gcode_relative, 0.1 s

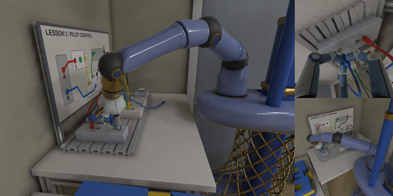R 579 309 94, 21 -41 -88, 57 -68 46, 10, tips 0 -10 129, 13 6 131, -12 5 131. Base. Camera 375 848 378, 12 -94 -32, -99 -12 -1

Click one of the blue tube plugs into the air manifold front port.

G91 G1 X0.0 Y0.0 Z0.0 A0.0 B0.0 C0.0 S0.0
